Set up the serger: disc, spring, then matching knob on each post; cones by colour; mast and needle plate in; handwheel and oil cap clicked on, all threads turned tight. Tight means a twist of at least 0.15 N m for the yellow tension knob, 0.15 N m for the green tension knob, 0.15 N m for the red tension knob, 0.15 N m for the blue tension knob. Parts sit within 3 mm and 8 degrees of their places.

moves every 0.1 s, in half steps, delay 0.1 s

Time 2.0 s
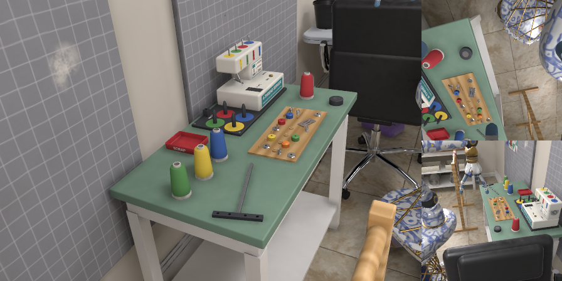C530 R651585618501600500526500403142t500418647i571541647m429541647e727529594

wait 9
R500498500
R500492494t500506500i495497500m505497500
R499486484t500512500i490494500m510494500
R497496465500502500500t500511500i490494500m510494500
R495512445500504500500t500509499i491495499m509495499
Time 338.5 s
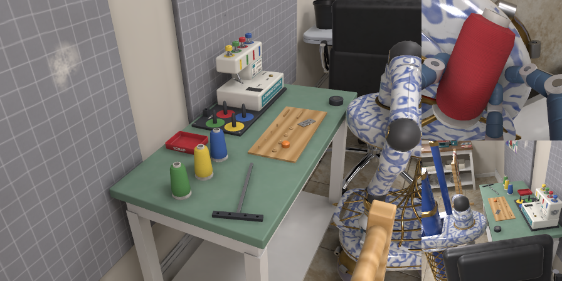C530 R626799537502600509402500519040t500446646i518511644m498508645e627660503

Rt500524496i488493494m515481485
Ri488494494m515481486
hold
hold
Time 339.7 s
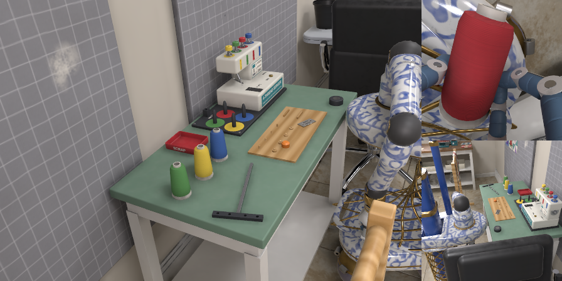C530 R625792536502600509402500519035t500448646i513507642m502509644e626654501

hold
Rm515480484
R499498499
R495490491500502500500
R489480483
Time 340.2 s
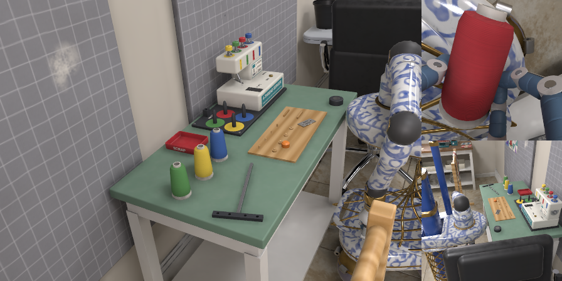C530 R625791536502600509402500519035t500448646i513507642m502509644e626653501

R482470473497504500500
R476460462497506500500e483452494
R469452452497508500500e475440496
R464446444499508501500e466432502
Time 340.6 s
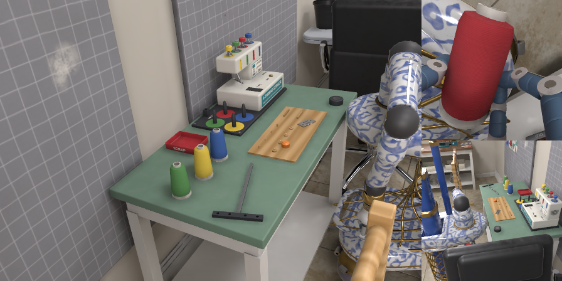C530 R621786530502600508402500522035t500448646i513507642m502509644e622646500

R461444441497508500500
R460442439497506500500
R461440441496506501500
R461436444496508501500
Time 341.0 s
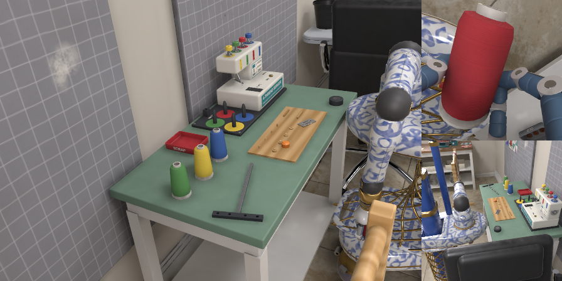C530 R613774518502600506404500527035t500448646i513506642m502509644e615631502

R464432446497508500500
R465430451497508500500
R469426455499506501500
R470422459499506501500
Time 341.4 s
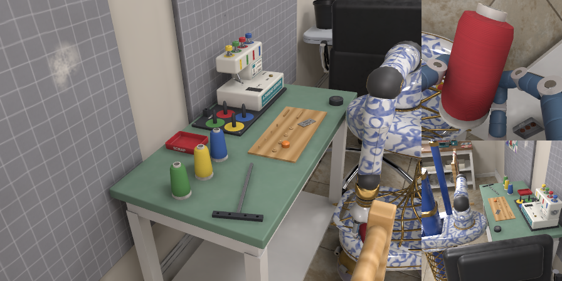C530 R605760507501600504405500532035t500448646i513506642m502509644e609616506

R474418464497506500500
R477414470497506500500
R481412474497506500500
R485412478497506500500
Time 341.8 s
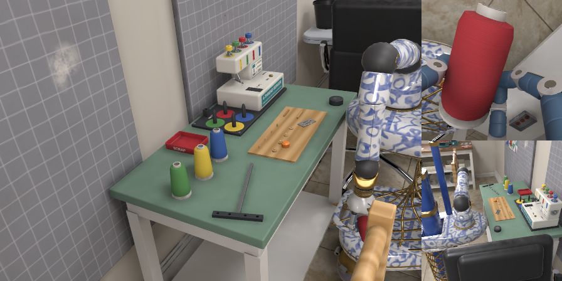C530 R600743499500600502407500536035t500448646i513506642m502509644e606600512

R486412483499506499500m515479483e497428544
R489414488500504500500e499432545
R492422491500504500500
R495434494
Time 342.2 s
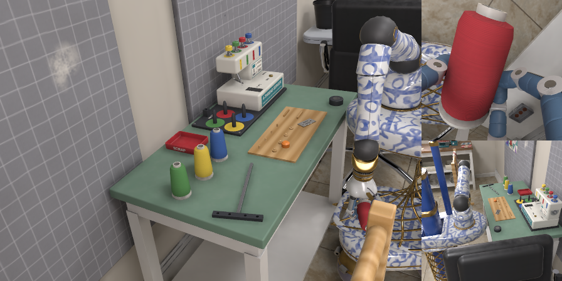C530 R597724496500600501408500539035t500448646i513506642m502509644e606585520

R497450497499502499500
R499466499
R500482500500502500500
hold
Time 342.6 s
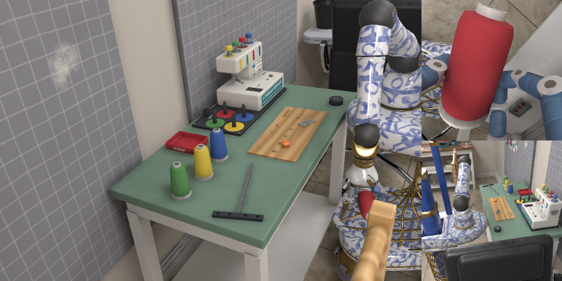C530 R596713495500600500409500541035t500448646i513506642m502509644e608577526

hold
hold
R500496500
R500488500e500488500
R500476500e500476500
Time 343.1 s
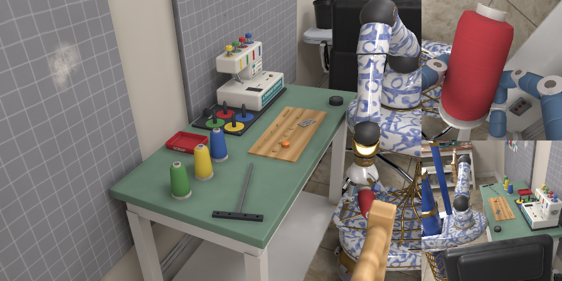C530 R596712495500600500409500542035t500448646i513506642m502509644e608576527

R500464500e500464500
R500454500e500456503
R500442500e501448507
R500448500e501450504
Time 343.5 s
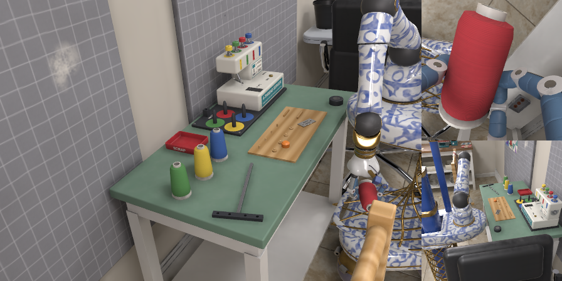C530 R596704495500600500409500542035t500448646i513506642m502509644e608569527

R500456500e499456501
R500458500e499458499
R500452500e500454503
R500456500e500456500
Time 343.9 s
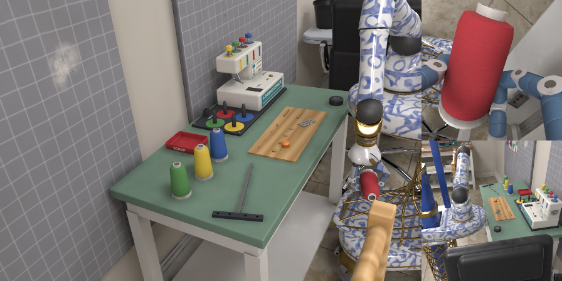C530 R596694495500600500409500542035t500448646i513506642m502509644e608559527

R500458500e500458500
R500458500e500458500
R500456500e500456503
R501458501m515478482e499458501
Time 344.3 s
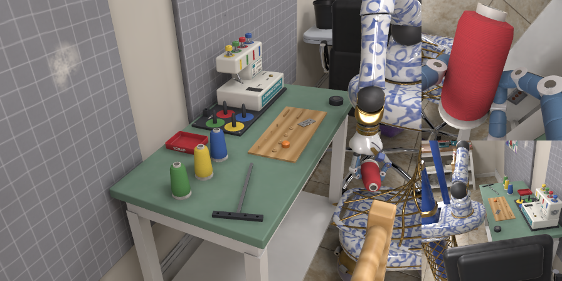C530 R596685495500600500409500541035t500448646i513506642m502509644e608550527

R500458500e499458501
R500458500e500458500
R500458500e500458500
R501460501e499458499
